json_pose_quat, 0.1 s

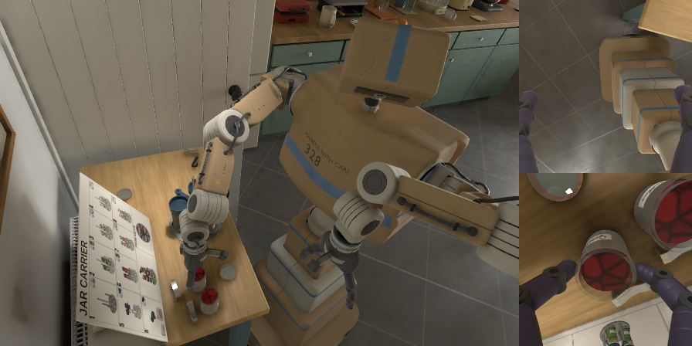R 473 -81 62, 0 0 -100, 74 67 0, 53, tips 0 -35 146, 0 35 147. L 295 197 273, 0 0 -100, -1 -100 0, 126, tips 0 75 146, 0 -74 147. Base. Camera 699 348 955, -50 -51 -70, -78 62 10
{"right": {"position": [0.473, -0.081, 0.062], "rotation": [0.001, 0.408, 0.913, -0.001], "gripper": 0.053, "thumb": [0.000, -0.035, 0.146], "index": [0.000, 0.035, 0.147]}, "left": {"position": [0.295, 0.197, 0.273], "rotation": [0.000, -1.000, 0.003, 0.000], "gripper": 0.126, "thumb": [0.000, 0.075, 0.146], "index": [0.000, -0.074, 0.147]}, "base": [0.000, 0.000, 0.000]}

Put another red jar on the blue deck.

{"right": {"gripper": 0.033, "thumb": [0.000, -0.023, 0.144], "index": [0.000, 0.018, 0.143]}, "left": {"rotation": [0.001, -1.000, 0.003, 0.000]}}
